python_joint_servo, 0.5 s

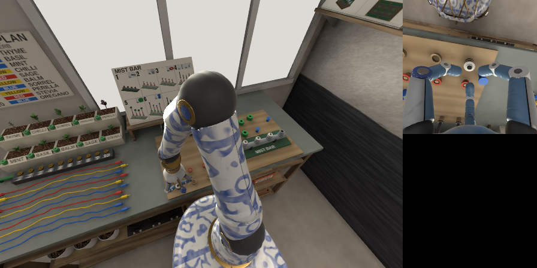R joints -14 22 11 137 -10 21 -36, 344 126 814, 1 1 -100, 35 94 1, 34, tips 0 -25 133, 22 12 133, -21 13 133. Torso joints 493. Base. Camera 14 125 1515, 62 -22 -75, -34 -94 0
arm.servo_j([-0.245, 0.377, 0.185, 2.395, -0.180, 0.373, -0.632])
arm.gripper.move(0.034)
arm.move_thumb(0.000, -0.025, 0.133)
arm.move_index(0.022, 0.012, 0.133)
arm.move_middle(-0.021, 0.013, 0.133)
torso.move(0.493)
base.move(0.000, 0.000, 0.000)

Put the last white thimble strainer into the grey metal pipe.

arm.servo_j([-0.241, 0.414, 0.181, 2.395, -0.184, 0.342, -0.636])
arm.move_middle(-0.022, 0.013, 0.133)
